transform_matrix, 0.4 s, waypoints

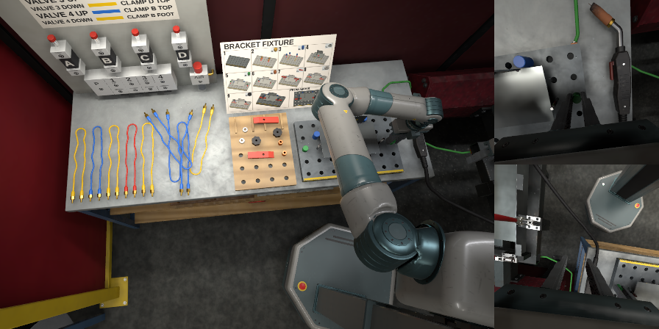R 486 -184 161, 0 0 -100, -34 94 0, 46. L 549 63 31, 0 0 -100, 33 -94 0, 21. Base. Camera -40 532 1199, 29 6 -96, 24 -97 2
right matrix: -0.940 -0.342 0.003 0.486 -0.342 0.940 -0.001 -0.184 -0.002 -0.002 -1.000 0.161; gripper: 0.046
left matrix: 0.944 0.330 0.001 0.549 0.330 -0.944 0.000 0.063 0.001 0.000 -1.000 0.031; gripper: 0.021
base: 0.000 0.000 0.000

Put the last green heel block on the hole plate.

right matrix: -0.940 -0.342 0.002 0.486 -0.342 0.940 -0.003 -0.184 -0.001 -0.004 -1.000 0.160
left matrix: 0.944 0.331 -0.002 0.549 0.331 -0.944 0.002 0.063 -0.001 -0.002 -1.000 0.028; gripper: 0.031
